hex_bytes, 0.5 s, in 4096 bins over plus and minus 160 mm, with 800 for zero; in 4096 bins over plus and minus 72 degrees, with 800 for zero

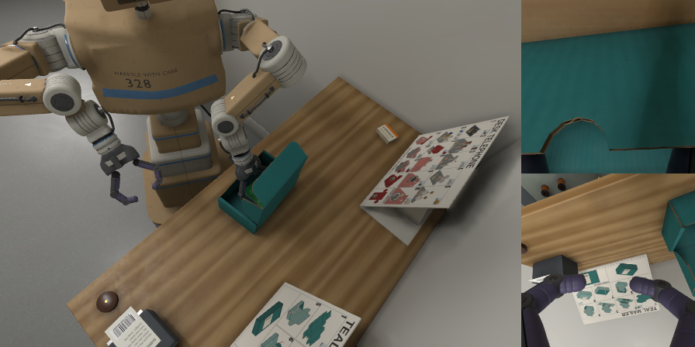R -238 750 316, 52 67 -54, 83 -22 52, 44, tips 0 -31 130, 0 30 131. L 71 896 402, 37 87 -34, 67 0 74, 87, tips 0 51 146, 0 -52 147. Base. Camera 1755, 7 88 47, 100 -8 0

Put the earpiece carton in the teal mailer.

800800800800800800A6380080080080080080070183E59580583581350280080080080084280A800800800
